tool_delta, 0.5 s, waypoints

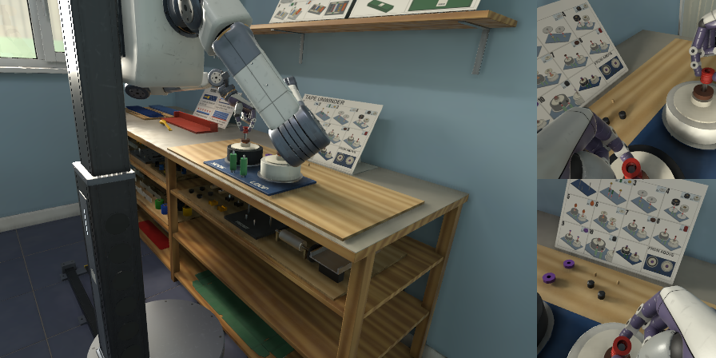R 63 251 1117, -30 90 32, 76 2 65, 7, tips 15 32 124, 16 62 125, 6 45 63, -10 43 56, -22 42 51. L -73 251 1283, 6 90 -43, -98 -2 -18, 7, tips 15 -31 124, 16 -60 125, 7 -45 62, -10 -42 56, -22 -41 51. Base. Camera 1208, 2 33 94, 100 -5 0

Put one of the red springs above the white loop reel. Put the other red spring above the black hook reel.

R490501520500500500493t500503499i500497499m500500500r500500500l500500500 L490499521500500500493t500497499i500503499m500500500r500500500l501501500 B500500500
